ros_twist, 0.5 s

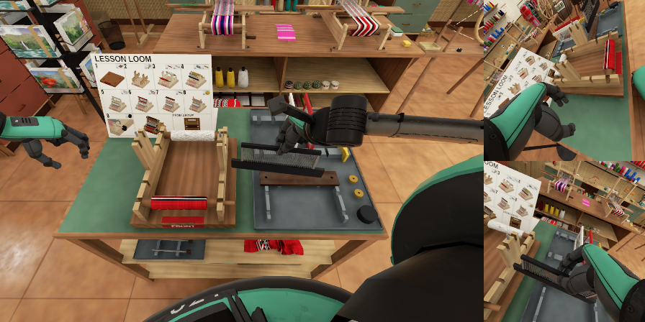R 378 -244 1030, 13 26 -96, 88 -47 0, 3, tips 15 36 124, 23 54 125, 6 54 125, -10 43 56, -22 41 51. L 543 255 1007, 0 0 -100, -32 95 0, 44, tips 15 -17 124, 24 -76 125, 6 -77 125, -10 -40 66, -21 -39 60. Base. Head -20 51. Camera 80 -27 1427, 58 -22 -79, -35 -94 1

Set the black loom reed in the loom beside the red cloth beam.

right_twist: {linear: {x: 0.044, y: 0.201, z: -0.005}, angular: {x: 0.00, y: 0.00, z: 0.21}}
right_gripper: {position: 0.000}
right_thumb: {thumb_x: 0.000, thumb_y: 0.000, thumb_z: 0.000}
right_index: {index_x: 0.000, index_y: 0.000, index_z: 0.000}
right_middle: {middle_x: 0.000, middle_y: 0.000, middle_z: 0.000}
right_ring: {ring_x: 0.000, ring_y: 0.000, ring_z: 0.000}
right_little: {little_x: 0.000, little_y: 0.000, little_z: 0.000}
left_twist: {linear: {x: 0.000, y: 0.000, z: 0.000}, angular: {x: 0.00, y: 0.00, z: 0.00}}
left_gripper: {position: 0.045}
left_thumb: {thumb_x: 0.000, thumb_y: 0.000, thumb_z: 0.000}
left_index: {index_x: 0.000, index_y: 0.000, index_z: 0.000}
left_middle: {middle_x: 0.000, middle_y: 0.000, middle_z: 0.000}
left_ring: {ring_x: 0.000, ring_y: 0.000, ring_z: 0.000}
left_little: {little_x: 0.000, little_y: 0.000, little_z: 0.000}
cmd_vel: {linear: {x: 0.000, y: 0.000}, angular: {z: 0.000}}
head: {pan: 0.00, tilt: 0.00}
